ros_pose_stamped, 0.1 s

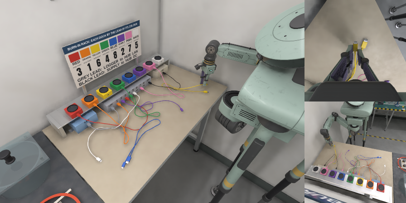R 500 -284 909, 0 0 -100, -77 64 0, 11. Base. Camera 150 638 1582, 49 -56 -67, -76 -66 -1
pose: {position: {x: 0.4995, y: -0.2838, z: 0.9095}, orientation: {x: -0.426, y: 0.905, z: 0.000, w: 0.002}}
gripper: {position: 0.0113}
base: {forward: 0.0000, left: 0.0000, turn_left: 0.000}

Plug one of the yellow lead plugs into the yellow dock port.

pose: {position: {x: 0.5058, y: -0.2554, z: 0.9444}, orientation: {x: -0.471, y: 0.882, z: -0.001, w: -0.001}}
gripper: {position: 0.0064}
base: {forward: 0.0001, left: 0.0000, turn_left: 0.000}
